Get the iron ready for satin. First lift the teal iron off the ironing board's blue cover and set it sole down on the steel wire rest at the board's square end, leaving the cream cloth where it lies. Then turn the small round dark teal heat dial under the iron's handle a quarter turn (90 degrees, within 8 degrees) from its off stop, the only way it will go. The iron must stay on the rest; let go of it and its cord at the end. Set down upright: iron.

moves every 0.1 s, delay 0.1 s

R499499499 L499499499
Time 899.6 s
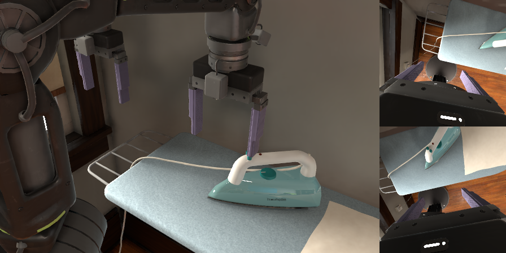C532 R514591383500600500581500441110e457518321 L449591433500600500581500441110e373519395

R500499500
R503500500500503499500 L499500500
R508501500501506498500e508501495 L499500500
R513502502502510497500e516502491
R519504505502513496500e521503492
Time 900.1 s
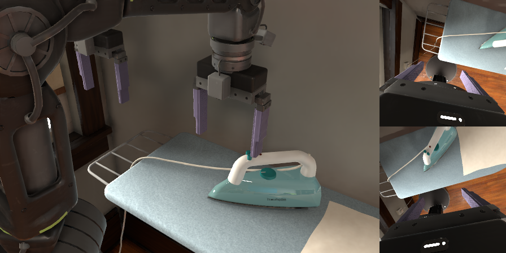C532 R517592383502600501577499436110e459519320 L449591433500600500581500441110e373519395

R523507508502516495500e526504494
R526511512502519494500e530506496
R527516516503520493500e532507501
R528520521503520492500
R526522527503520492500
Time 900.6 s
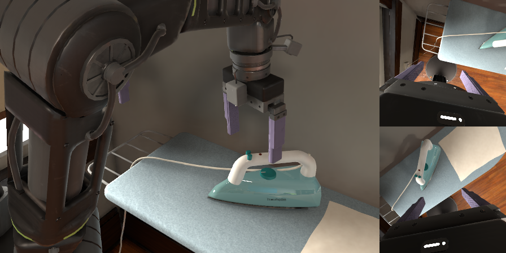C532 R531598390513599502550495414110e474521318 L449591433500600500581500441110e373518395

R522524532503519491500e529510520
R518524535504517490500e523509525
R513522536504515489500e517508527
R509521533505513489500e512507527
R506517532505510490500e507506525
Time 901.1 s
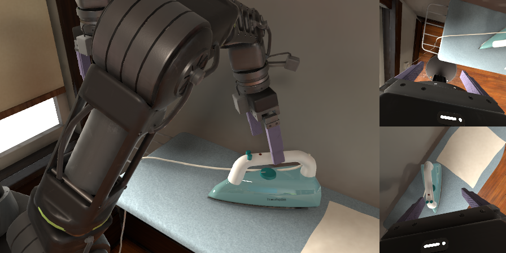C532 R542612408530595500518495402110e490527330 L449591433500600500581500441110e373519395

R503513527504507491500e504505522
R501509521504505493500e502503517
R500505513503503495500
R499501505
R499500501501500499500
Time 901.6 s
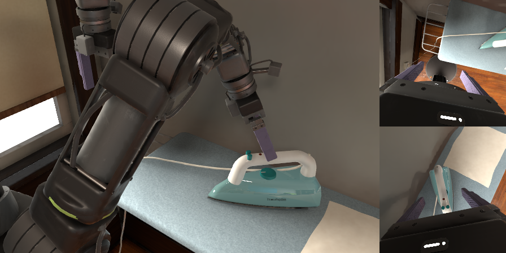C532 R544618420542591502506499400110e492529341 L449591433500600500581500441110e373518395

R499499500
hold
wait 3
R498498499
hold
hold
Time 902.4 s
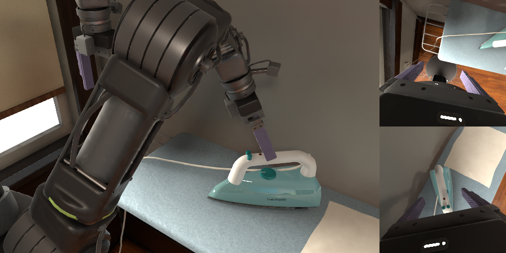C532 R544618420542591503506500400110e492529341 L449591433500600500581500441110e373518395

hold
R504511499500500500460
R509523500500500500460
R512530500500500500460
R514532500
R512527500500499500460
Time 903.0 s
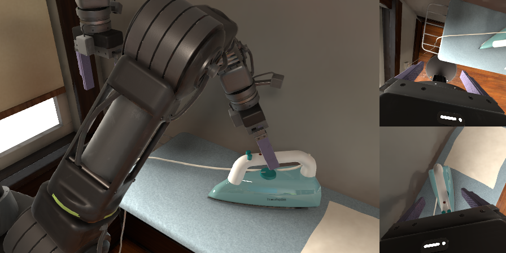C532 R547626420542591502506500400104e495532344 L449591433500600500581500441110e373518395

R509518499501500500461
R504509499501500500500
hold
R500499499
R500499499500500499460
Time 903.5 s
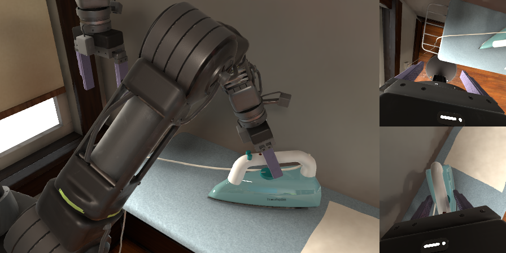C532 R552636420542591503506500400059e498535347 L449591433500600500581500441110e373518395

R499499499500500499460
R498499500500500500460
R499499500500500500462
hold
hold
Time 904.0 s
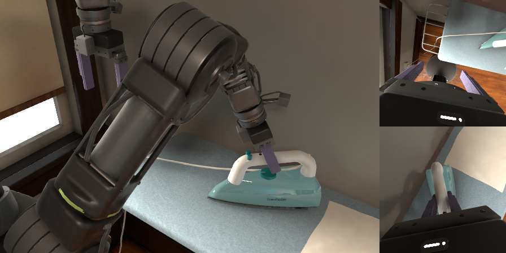C532 R552636421542591503506500400029e498535348 L449591433500600500581500441110e373518395

R499498498
R499491499
R499483499
R500476500
R499476500
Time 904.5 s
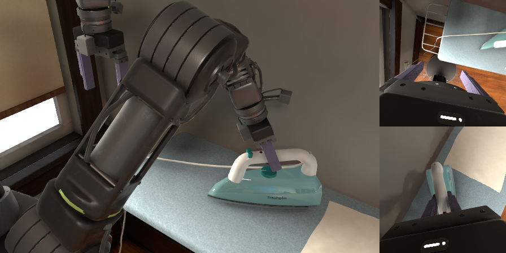C532 R552633420542591502506499400029e498534347 L450591433500600500581500441110e373519395

R498481500
R498488500
hold
hold
R490495505500498500500 L489501504501500501500e498500494
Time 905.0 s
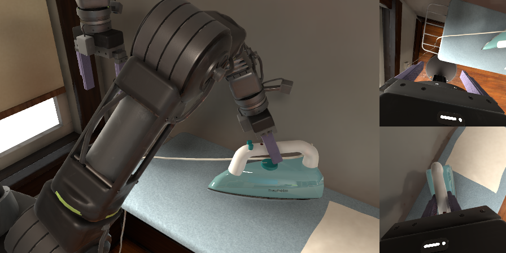C532 R552628420542591503507500400029e496533345 L449591433500600500581500441110e373518395

R480495511500496500500 L477502509502500502500e496499486
R469495519501493500500 L466502513503500503500e494499480
R462495523501490500500 L457503517504500505500e496499474
R456495527500489500500 L452505520504500506500e504500467
R453496527500488501500 L449505522504500506500e512501462
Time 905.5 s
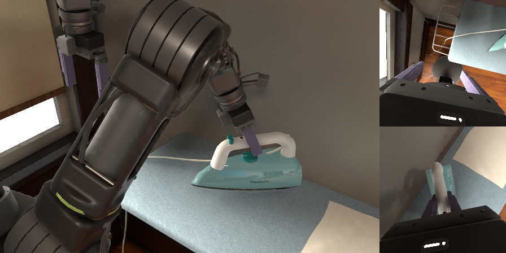C532 R538627429542590508519500402029e494532347 L434593440494600505580507441110e370518387

R453497528500488501500 L449505523504500506500e519504464
R454496529500488500500 L449505522504500507500e524505469
R454495530501488500500 L449505522505500507500e528506474
R453495529501488500500 L450505522505499506500e526506481
R453495527500489500500 L450505521505499507500e525506489
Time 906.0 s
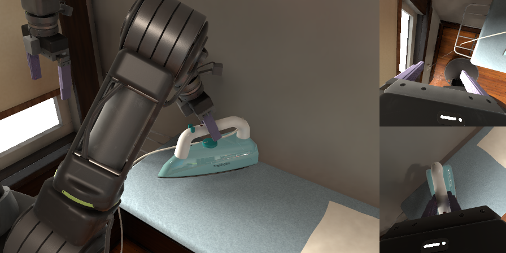C532 R513627446539591518541500409029e490533355 L406596453484598512579520442110e379520369

R453495527500489501500 L451505521504500507500e517503497
R454494528501488501500 L455504520504500506500
R454494528501488500500 L459503518504500505500
R454493527500488500500 L469501514503500504500
R454494525500488500500 L480501508502500503500
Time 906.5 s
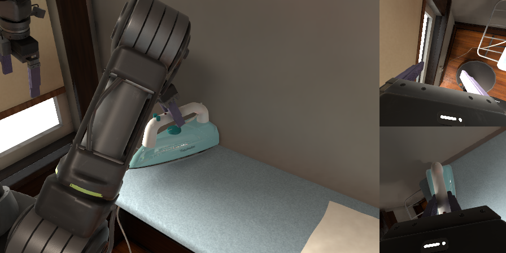C532 R487627462534591525560500420029e485536366 L382598464475595519577531444110e386521368

R454495525501489500500 L490500503
R454495526501489500500e487513523
R454496527501488500500
R456501526501489501500
R468513517501492501500 L500499499
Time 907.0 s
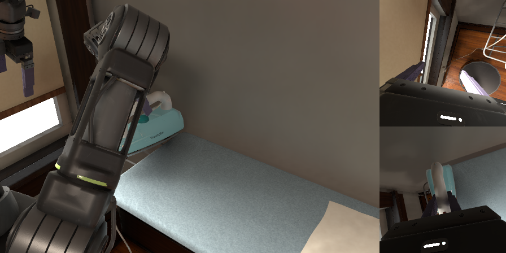C532 R462627478528591532577500436029e477542379 L379599466473594520576533444110e386521368

R483525507501496500500
R495524500500498500500
R499516498
R501509497
R500506497
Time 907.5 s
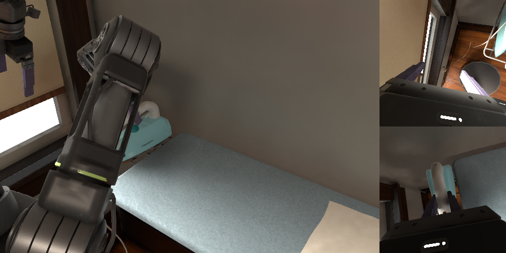C532 R455639482525591534581500441029e473548386 L379599466473594520576534444110e386521369

R499501497
hold
hold
hold
hold
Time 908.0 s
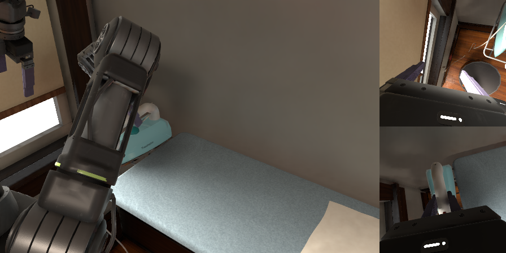C532 R455640482525590535581500441029e473549387 L379599466473594520576534444110e386521369

L500498498
L500498497
hold
hold
hold
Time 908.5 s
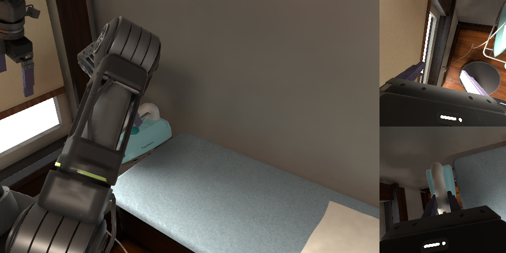C532 R455640482525591534581500441029e473549387 L379598465473594520576534444110e386521368

hold
hold
hold
hold
hold
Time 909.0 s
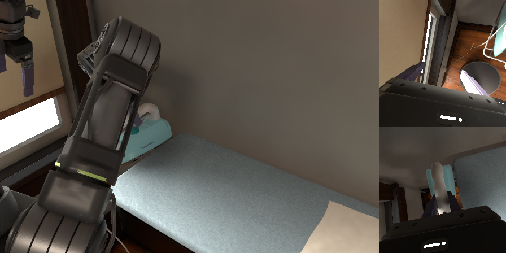C532 R455640482525591534581500441029e473549387 L379598465473594520576534444110e386521368

hold
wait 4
R500496498
hold
hold
hold
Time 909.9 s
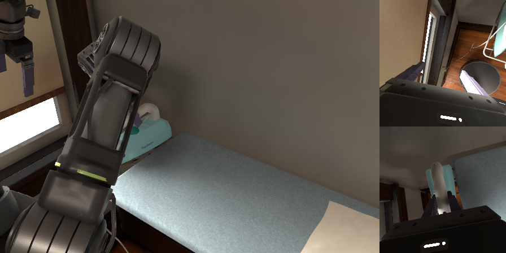C532 R455640481525591534581500441029e473549387 L379598465473594520576534444110e386521368

R500496498
hold
hold
hold
R500499499500500500529
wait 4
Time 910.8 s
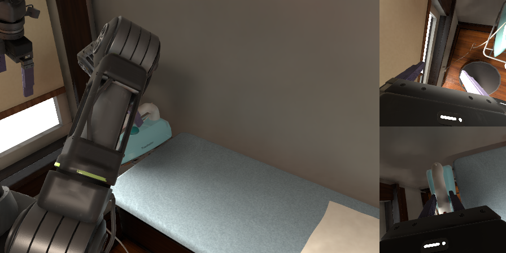C532 R455640482525591535581501441043e473549387 L379598465473594520576534444110e386521368

hold
hold
hold
R499499498
R497494496499502503500
R494488493498504507500
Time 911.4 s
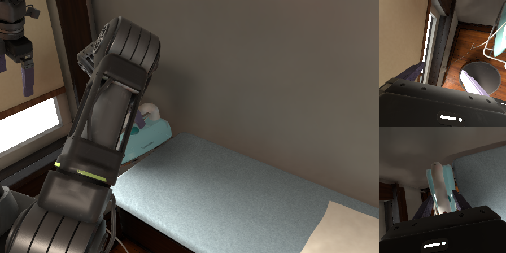C532 R454640481524591534580501440058e473549387 L379598465473594520576534444110e386521368

R491479489496505511500
R489473487496506514500
R491472487496507516500
R493475488495507517500
R499484491495507517500
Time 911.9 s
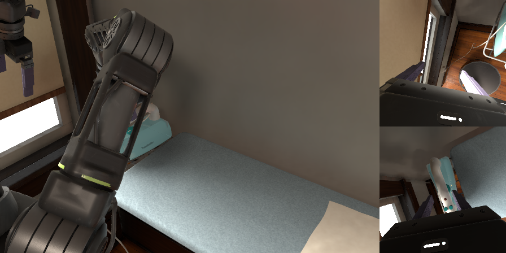C532 R450628476505596526571515431058e478546382 L379598465473594520576534444110e386521368

R505493494495507516500
R510500496495507516500
R512503498495507517500
R513504497495506517500
R513504497495507516500
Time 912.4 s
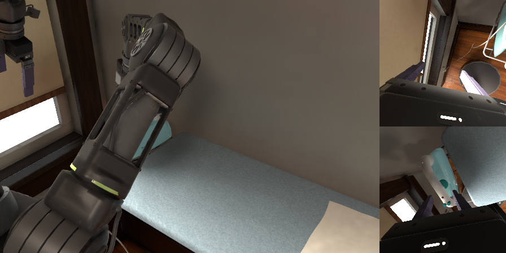C532 R454626474477596518554528420058e489550380 L379598465473594520576534444110e386521368

R513503498496507516500
R512504498496507516500
R513504498495507516500e520523499
R513503498495507516500
R513503498495507516500
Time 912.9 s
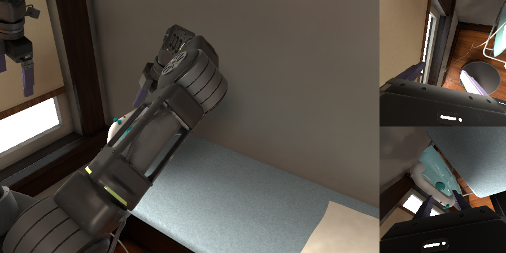C532 R461629473451586514533534412058e500560379 L379598465473594520576534444110e386521368

R512503498496507516500
R509503499496507516500
R507504500495507516503
R504506500495507516500
R501506500496507516500
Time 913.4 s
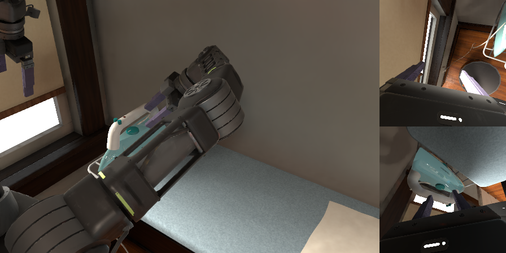C532 R467631473429569516510532406058e508572378 L379598465473594520576534444110e386521368

R498507499496507516500
R497508500496507516494
R496508501495507516500
R496509501495507516493
R496509501496507516500
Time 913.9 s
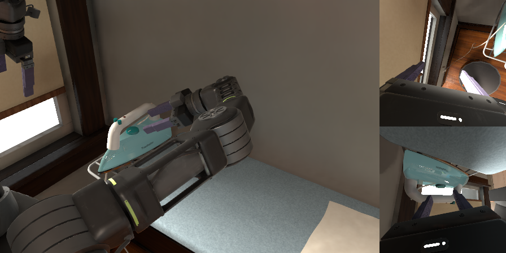C532 R466635474414546521488523403061e513585377 L379598465473594520576534444110e386521368

R497508501496507516500
R497508501496507516500
R497508502496507516490
R497508501496507515492
R498507501496506513500
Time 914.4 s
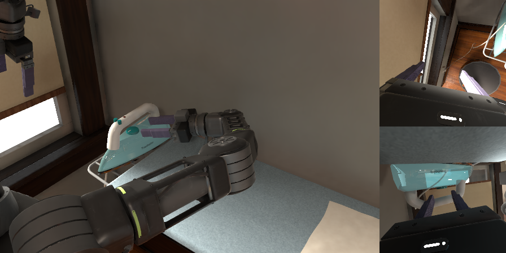C532 R465641475407520531470508405051e516599375 L379598465473594520576534444110e386521368

R498504501497504510500e500520496
R498503501498503506500
hold
R499500499500500501500
hold
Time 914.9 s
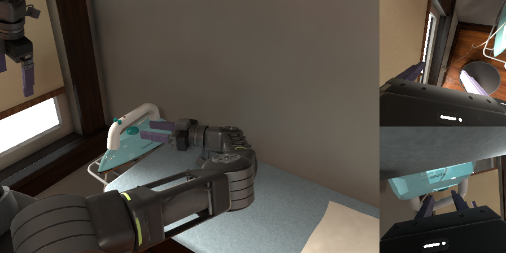C532 R464643475407509536464500407052e516607372 L379598465473594520576534444110e386521368

R499499499
hold
hold
R490499502500498500500
R481499506500496500500
R477500508500496500500
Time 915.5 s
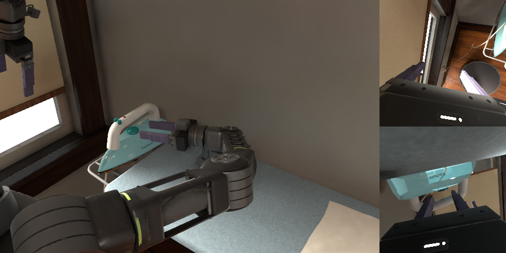C532 R462643476406509534466500406052e515607374 L379598465473594520576534444110e386521368

R478501507500497500500
R481501505
R484502503
R491501501
hold
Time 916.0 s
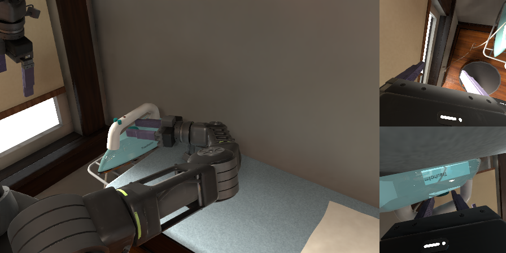C532 R452644480405509530470500405052e510608380 L379598465473594520576534444110e386521368

hold
R500499499500500500482
hold
R499500499
hold
hold
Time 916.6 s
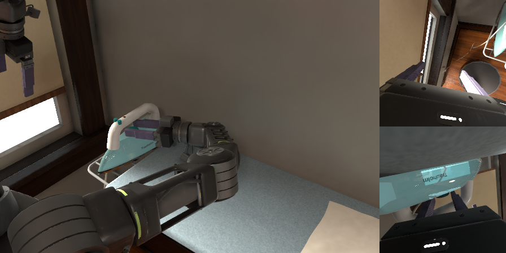C532 R451644480405509530470499405043e510608380 L379598465473594520576534444110e386521368

hold
hold
hold
R500499500500503499500
R500499500500509499500
R500499501501515500500
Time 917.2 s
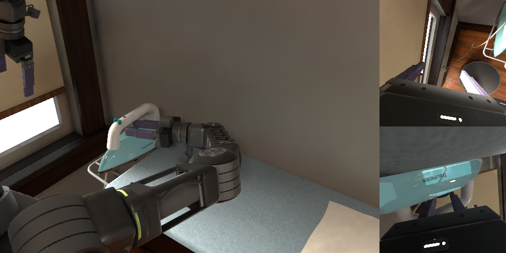C532 R451644480406509533466500406040e511608379 L379598465473594520576534444110e386521368

R500499500501517500500
R500499499500517500500
R500499499500517500500
R500499499500516500500
R500499499500516500500
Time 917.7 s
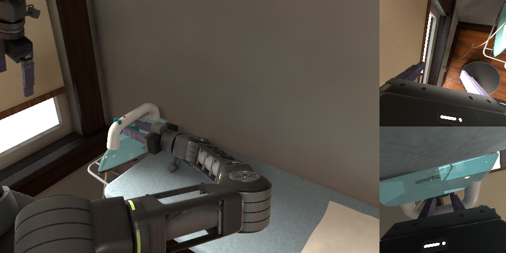C532 R451644481423509563436500423040e522609362 L379598465473594520576534444110e386521368

R499499499500517500500
R499499498500517500500
R499498498500515500500
R499498498500514500500
R499498498501510500514
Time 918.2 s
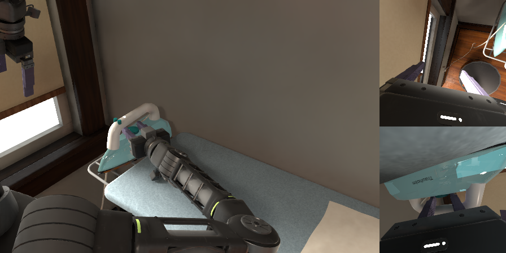C532 R452644481448510585415500448040e523623348 L379598465473594520576534444110e386521368

R499498498501504500507
hold
hold
hold
hold
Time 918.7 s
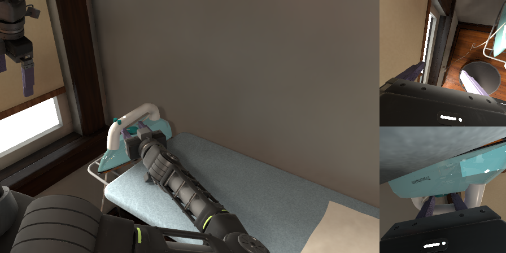C532 R452643480454509588411500454047e521631345 L379598465473594520576534444110e386521368

R499499500500496500500
R499499499500491500500
R499499499500486500500
R498499499500483500500
R498499499500482500500e502467524
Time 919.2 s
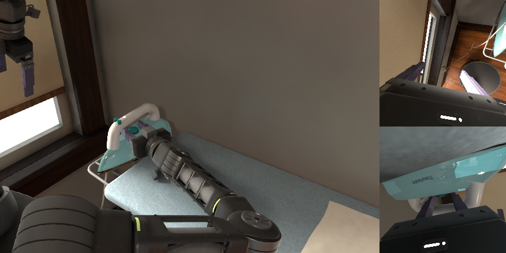C532 R452643481440509580420500440047e524621349 L379598465473594520576534444110e386521368

R498499499500482500500
R498499498500482500500
R498498498500482500500
R499499498500482500500
R498500498500481500500
